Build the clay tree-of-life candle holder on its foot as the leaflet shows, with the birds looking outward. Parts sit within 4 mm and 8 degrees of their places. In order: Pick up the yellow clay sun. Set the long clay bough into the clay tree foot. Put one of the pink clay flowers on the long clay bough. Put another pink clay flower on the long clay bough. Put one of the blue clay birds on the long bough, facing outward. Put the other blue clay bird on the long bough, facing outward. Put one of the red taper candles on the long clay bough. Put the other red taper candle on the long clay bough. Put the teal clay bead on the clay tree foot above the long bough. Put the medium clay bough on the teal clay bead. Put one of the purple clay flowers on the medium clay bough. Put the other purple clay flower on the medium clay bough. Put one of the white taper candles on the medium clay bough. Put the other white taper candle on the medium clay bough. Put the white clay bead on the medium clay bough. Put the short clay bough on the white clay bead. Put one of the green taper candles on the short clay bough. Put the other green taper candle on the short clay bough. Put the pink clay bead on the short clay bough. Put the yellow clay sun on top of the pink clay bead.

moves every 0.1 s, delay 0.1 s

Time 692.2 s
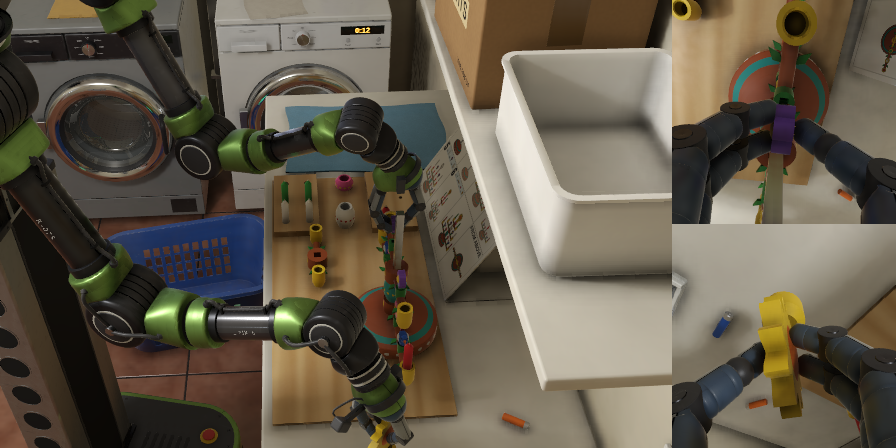C541 R519768429512599511429500571011t500485645i512512646m488515646e419730461 L528752534500600500600500510009t500514645i512488646m488487647e437730565

hold
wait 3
L499499502
hold
Rt500519492i500485494m500480491
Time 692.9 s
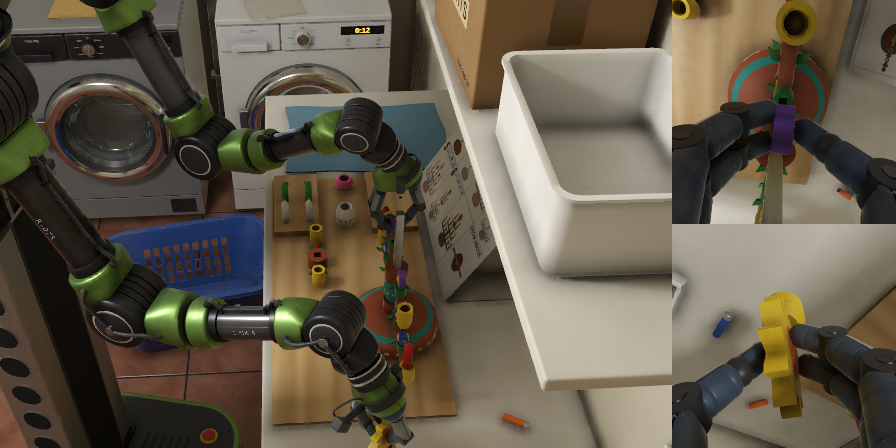C541 R519768429512599511429500571011t500485645i512512646m488515646e419730461 L528752535501600499600499510009t500514645i512488646m488487647e437730565

hold
hold
L499500500500500501500
L499502500500500503500
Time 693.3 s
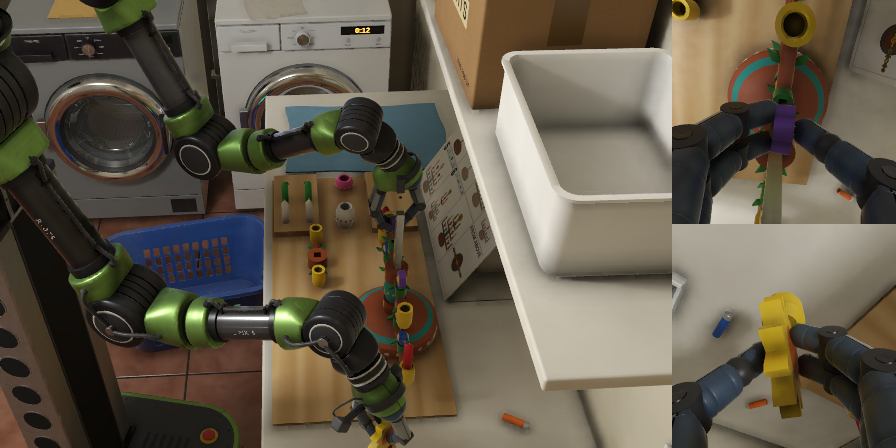C541 R519768429512599511429500571011t500485645i512512646m488515646e419730461 L528752535501600499600500510009t500514645i512488646m488487647e437730565

L500504500500501504500
L499505500
L499506501
L499506501
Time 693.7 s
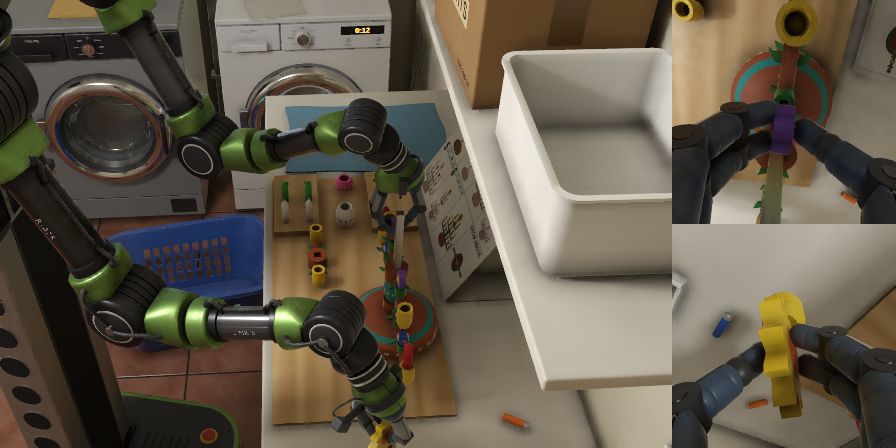C541 R519769429512599511429500571011t500485645i512512646m488515646e419730461 L528754534497600500600503509009t500514645i512488646m488487647e438729565

L499506501
L499507501
L499507501
L499507501
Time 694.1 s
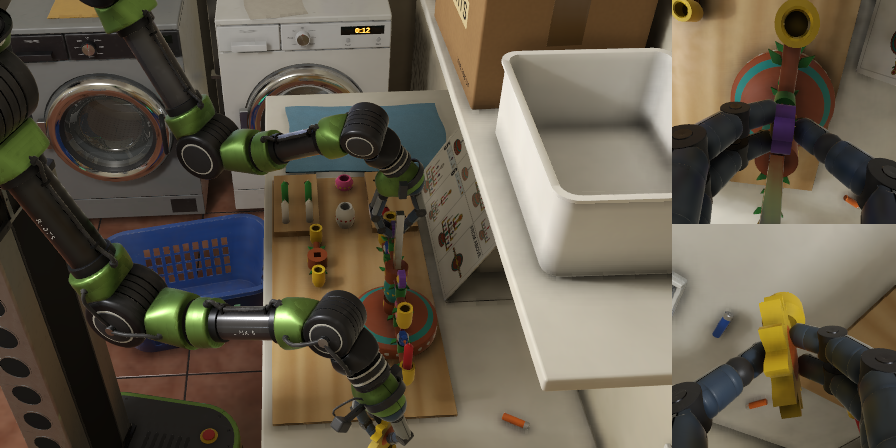C541 R519768429512599511429500571011t500485645i512512646m488515646e419730461 L528756535497600500600503509009t500514645i512488646m488487647e438729565

L499505501
hold
hold
hold
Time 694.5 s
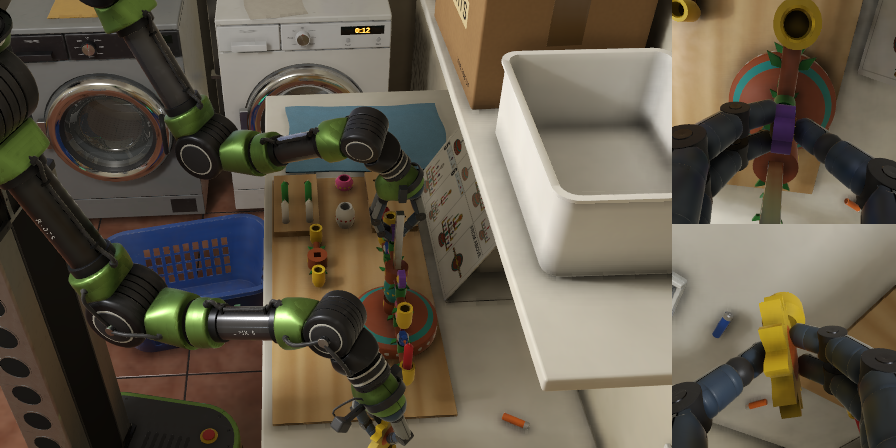C541 R519769429512599511429500571011t500485645i512512646m488515646e419730461 L529758535497600500600503509009t500514645i512488646m488487647e437730566

hold
Lt500493498i500506498m500506498
Lt500499500i500501500m500501500
Lt500502500i500499500m500498500
Lt500503500i500497500m500497500
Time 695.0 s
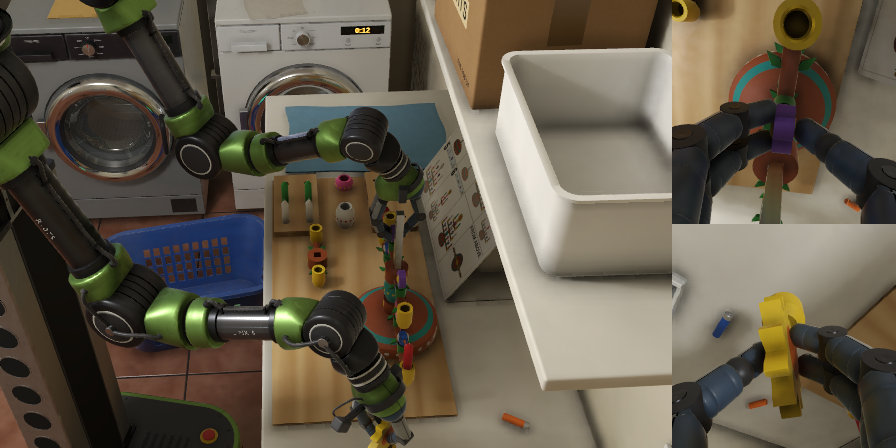C541 R519768429512599511429500571011t500485645i512512646m488515646e419730461 L529758535497600500600503509012t500516645i512487647m488486647e437730566

Lt500503499i500496499m500496499
Lt500508500i500491500m500492500
Lt500512500i500486500m500487500
L499498500
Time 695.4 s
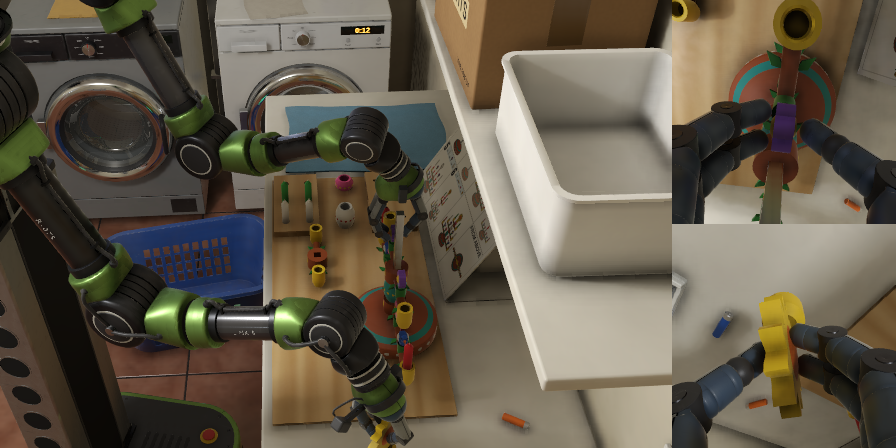C541 R519768429512599511429500571011t500485645i512512646m488515646e419730461 L529758535497600500600503509028t500523645i512479647m488478647e437730566

L499492501
L498485501500499500500
L498480503500498500500
L496481508500496500500t500501501m500499500
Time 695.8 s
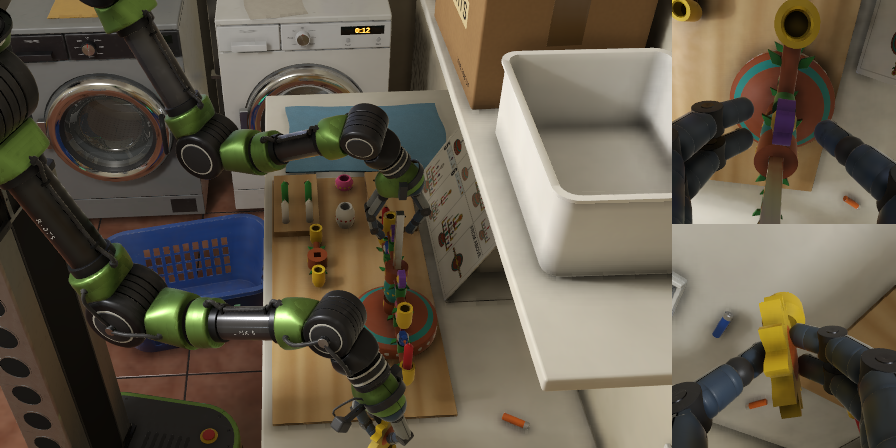C541 R519768429512599511429500571011t500485645i512512646m488515646e419730461 L528754535497600500599503510040t500529645i512472647m488472647e438729565

L492486519500492500500
L486493532500487499500
L477502544500482499500
L469510551500478499500
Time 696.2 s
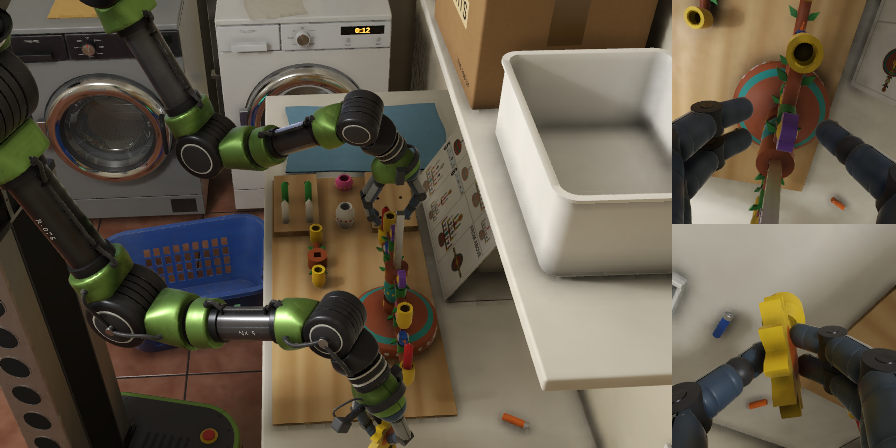C541 R519769429511599511429500571011t500485645i512512646m488515646e419730461 L525751543498600499598502522042t500530646i512471647m488471647e435731568

L463517552500476499500
L459522551500476499500
L456525549501476499500
L454528547501476500500
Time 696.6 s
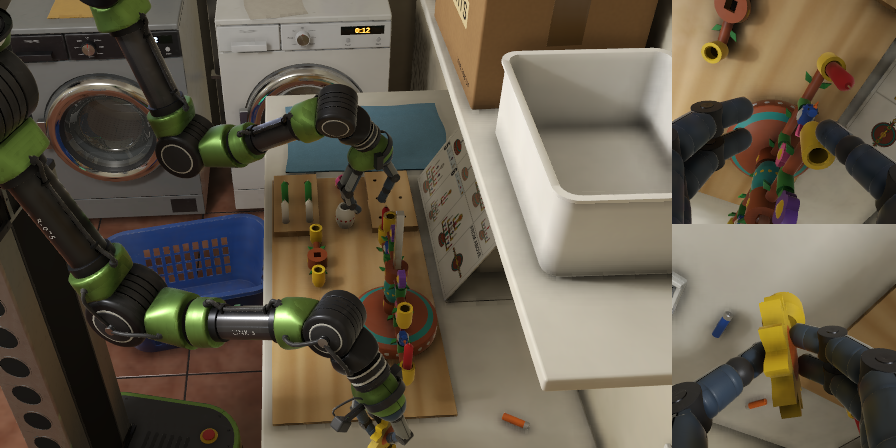C541 R519768429512599511429500571011t500485645i512512646m488515646e419730461 L513758559499600498589501547042t500530646i512471647m488471647e422736575

L452529544501476500500
L451530543501476500500
L450531541501477500500
L450531541501477500500
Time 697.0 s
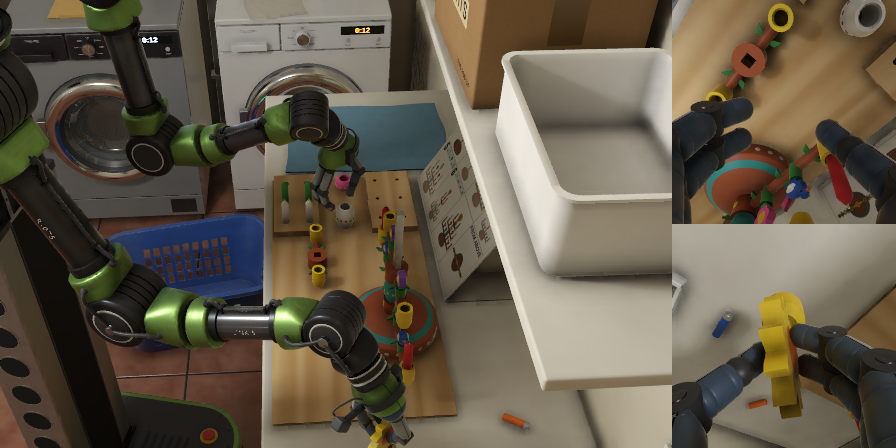C541 R519768429512599511429500571011t500485645i512512646m488515646e419730461 L498767573500600499573501568042t500530646i512471647m488471647e405739581

L450531541501477500500
L450531541500477500500
L451530540501479500500
L454528538501480500500
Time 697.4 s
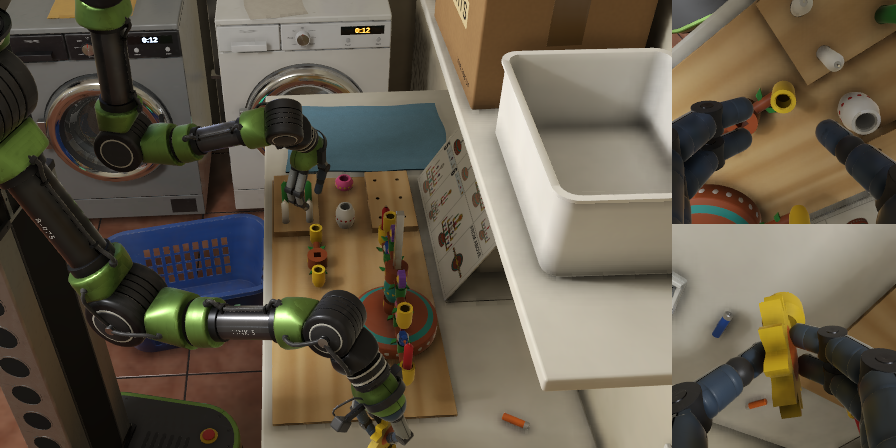C541 R519768429512599511429500571011t500485645i512512646m488515646e419730461 L482778586501600499553501585042t500530646i512471647m488471647e388738583

L462522532501484500500
L471516525500488500500
L483510515500493500500
L491505508
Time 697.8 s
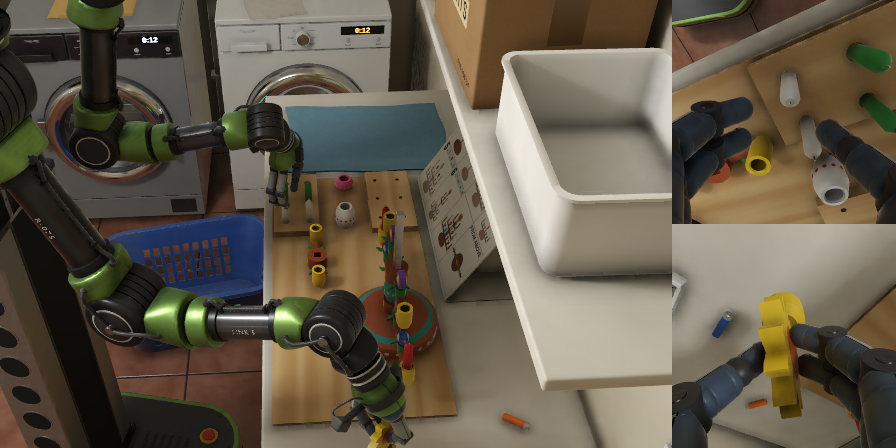C541 R519768429512599511429500571011t500485645i512512646m488515646e419730461 L472784595501600499540501592042t500530646i512471647m488471647e378736582

hold
hold
Ri500484493m500479490
hold
L499504501501500501500t500494500i500505500m500505500
